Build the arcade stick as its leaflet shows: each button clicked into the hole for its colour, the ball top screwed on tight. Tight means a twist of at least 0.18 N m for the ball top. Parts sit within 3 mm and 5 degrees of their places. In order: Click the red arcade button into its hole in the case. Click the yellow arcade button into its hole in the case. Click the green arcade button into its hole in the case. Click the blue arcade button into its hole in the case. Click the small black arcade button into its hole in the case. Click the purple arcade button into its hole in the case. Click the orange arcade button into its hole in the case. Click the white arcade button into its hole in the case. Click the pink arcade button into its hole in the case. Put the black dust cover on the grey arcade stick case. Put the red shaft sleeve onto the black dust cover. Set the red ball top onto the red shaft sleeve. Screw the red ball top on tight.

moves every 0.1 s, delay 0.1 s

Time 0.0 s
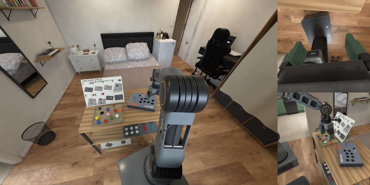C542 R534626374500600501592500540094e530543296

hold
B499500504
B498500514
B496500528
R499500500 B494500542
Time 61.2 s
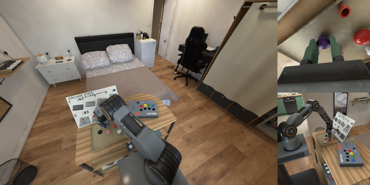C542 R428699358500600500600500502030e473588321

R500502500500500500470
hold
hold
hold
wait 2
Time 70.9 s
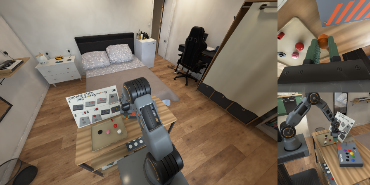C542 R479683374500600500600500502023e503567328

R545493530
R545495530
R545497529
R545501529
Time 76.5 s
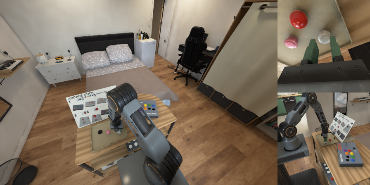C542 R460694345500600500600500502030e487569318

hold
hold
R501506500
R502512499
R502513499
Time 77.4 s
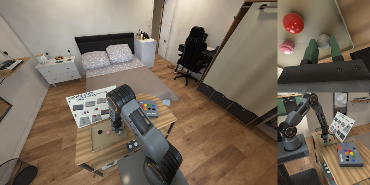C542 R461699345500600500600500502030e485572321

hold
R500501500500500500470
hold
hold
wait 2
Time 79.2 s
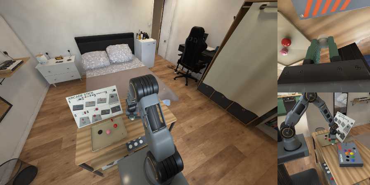C542 R492681369500600500600500502023e508561324

R546496536
R546498537
R546500537
R546503537
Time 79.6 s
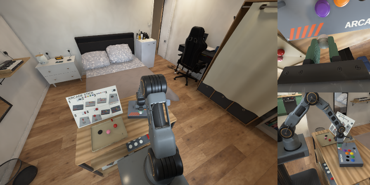C542 R513679386500600500600500502023e521565332

R544505536
R539509532500500500500
R529512524
R517512514
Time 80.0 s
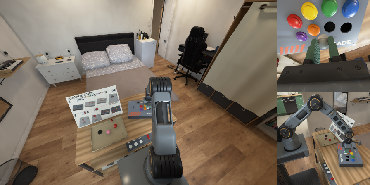C542 R528681398500600500600500502023e528571338

R507506506
hold
hold
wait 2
R500505500
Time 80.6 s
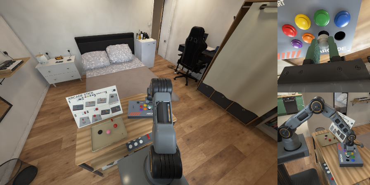C542 R531684401500600500600500502023e530575340

R500509501
R500509501
R500507501
R500509500
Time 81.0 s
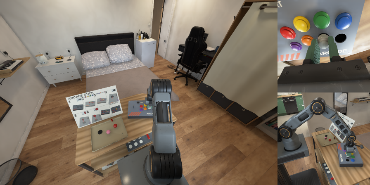C542 R531686401500600500600500502023e530577341

R500511500
R500512500
R500511500
R500508500
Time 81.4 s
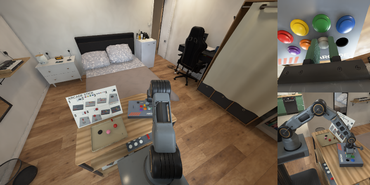C542 R531691401500600500600500502023e530580344

hold
R500503500
R500499500
R500498500
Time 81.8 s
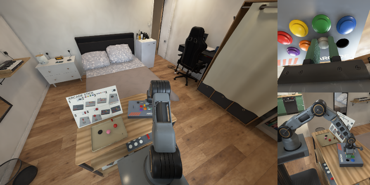C542 R531691401500600500600500502023e530580344

hold
hold
R500497500500500500510
R500497500500500500507
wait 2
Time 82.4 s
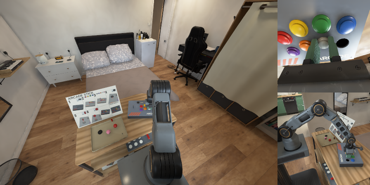C542 R531691401500600500600500502024e530579343

R500501500
R500501500
R499494499
R499483499
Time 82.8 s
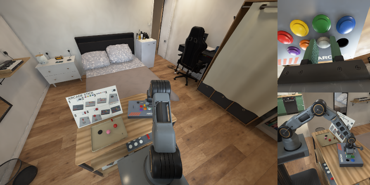C542 R531690401500600500600500502030e530578343

R489479493
R471484483
R456492474
R452497472
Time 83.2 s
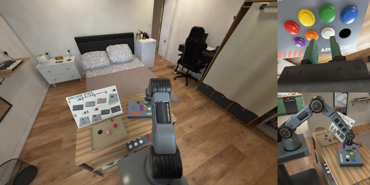C542 R526684397500600500600500502030e527573339

R453500472
R453502471
R452503470500500500500
R452503471
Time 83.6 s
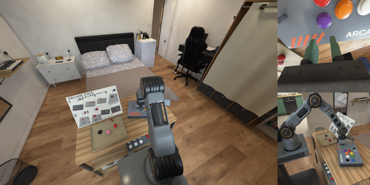C542 R503683384500600500600500502030e514567332

R453504472
R452505472
R453505471
R453505471
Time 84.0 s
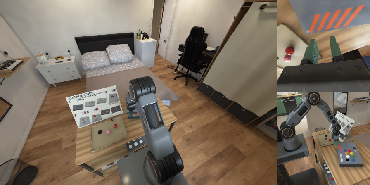C542 R483685372500600500600500502030e503566327

R452506471
R453506472
R453507472
R452508472500500500500
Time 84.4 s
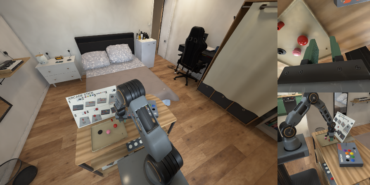C542 R463688360500600500600500502030e491569322

R453509472
R453509472
R459510476
R470510482
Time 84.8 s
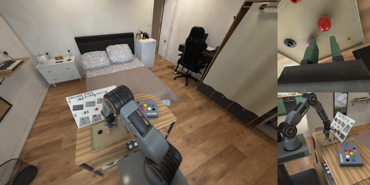C542 R443691348501600500600499502030e480574316

R482509489
R492504495
hold
hold
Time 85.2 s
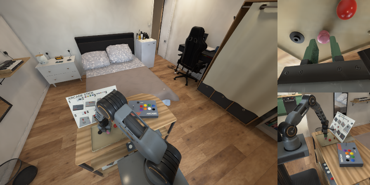C542 R437694344500600500600500502030e476576315

hold
hold
R501506500
R501512500
R501514500
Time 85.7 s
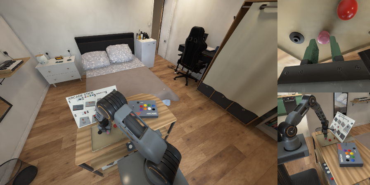C542 R437696344500600500600500502030e476578315

R501511500
R500506500
R500502500
hold
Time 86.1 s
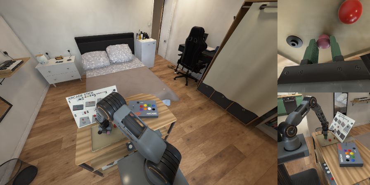C542 R437699344500600500600500502030e475579316

hold
R500502500500500500470
hold
hold
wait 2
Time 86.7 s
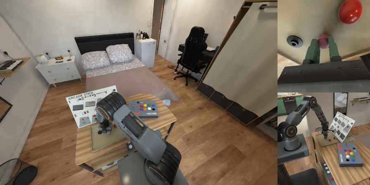C542 R437699345500600500600500502023e475579316

hold
R502496501
R505486502
R513475507
R526469513
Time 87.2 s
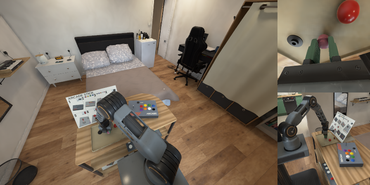C542 R438695345500600500600500502023e478575315

R536471519
R542476522
R546482524
R547487524
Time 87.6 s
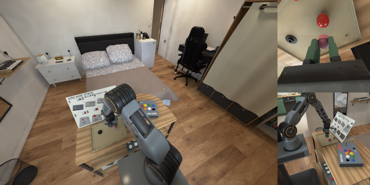C542 R454684353500600500600500502023e490565318

R548490525
R548492525
R549494526
R548495526
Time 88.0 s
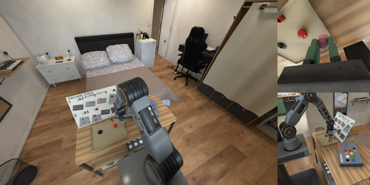C542 R472680362500600500600500502023e499562321

R549497525
R549498525
R549499526500500500500
R548500526
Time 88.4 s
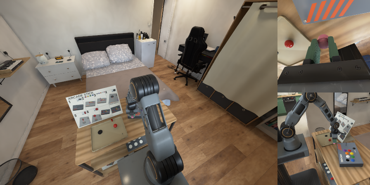C542 R495679374500600500600500502023e513561327

R548501526
R549502526
R549503526
R548504525
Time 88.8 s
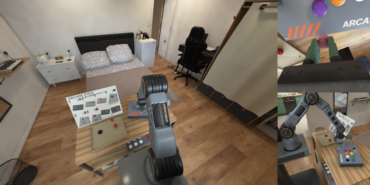C542 R512679383500600500600500502023e521564330

R548505525
R548507525
R542508523
R532509517
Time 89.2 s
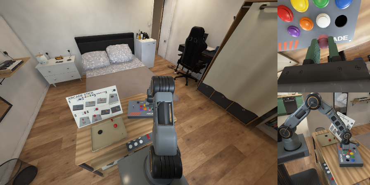C542 R535681394500600500600500502023e533571337

R519507510
R508503504
hold
R499500500
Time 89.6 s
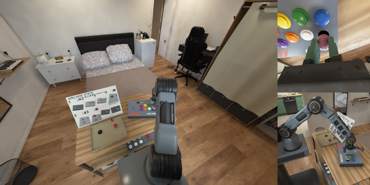C542 R542684398500600500600500502023e536574339

hold
hold
hold
R500504501
R500508501
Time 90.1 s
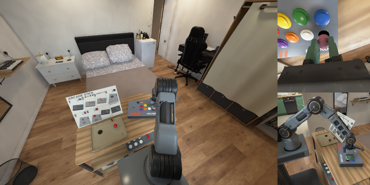C542 R542684398500600500600500502023e536574340

R500510501
R500508500
R500509500
R500511500
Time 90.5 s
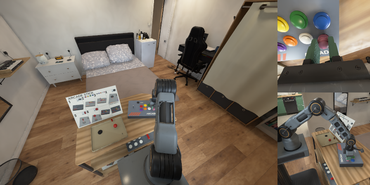C542 R542688398500600500600500502023e536577341

R500512500
R500511500
R500507500
R500506500
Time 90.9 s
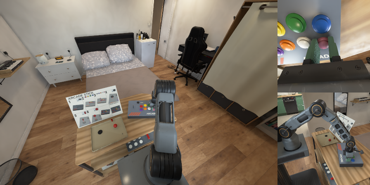C542 R542691399500600500600500502023e536579343

R500502500
R500498500
hold
R500497500
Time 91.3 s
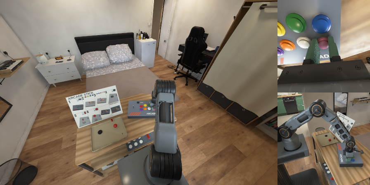C542 R542691398500600500600500502023e536578342

hold
hold
R500497500500500500510
R500497500500500500506
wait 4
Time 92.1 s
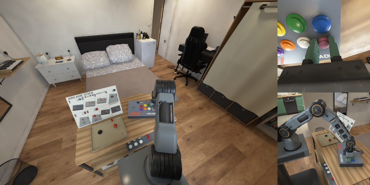C542 R542690399500600500600500502030e536578342

R498495499
R494485497
R483477493
R468475486
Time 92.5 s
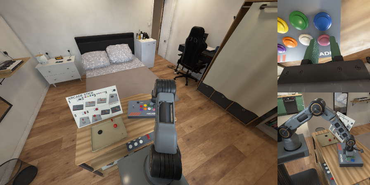C542 R540686398500600500600500502029e534574339

R456479481
R451486479
R449493478
R448497477
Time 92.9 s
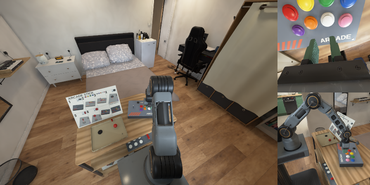C542 R525679391500600501600500502029e527567334

R448499477
R448501477
R448503477
R448505477
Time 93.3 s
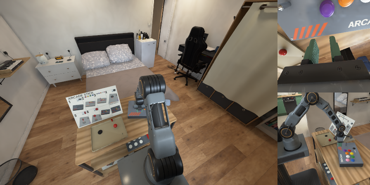C542 R500678380500600500600500502029e513563328

R449506478
R448507478
R448507478
R448508478
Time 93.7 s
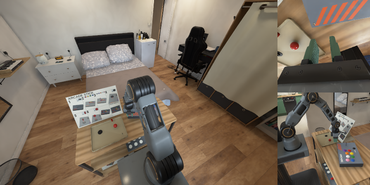C542 R478681371500600500600500502029e501565325

R449509478
R449510478500500500500
R449510478
R449511478
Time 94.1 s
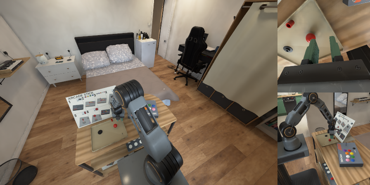C542 R457685362501600500600499502029e489569321

R449512478
R450513478
R450514479
R450514479
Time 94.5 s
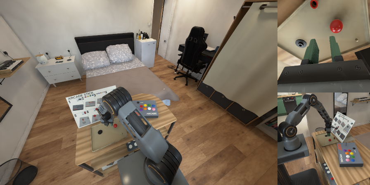C542 R435690353501600500600499502029e477578317

R457514482
R468514486
R480511491
R491505496
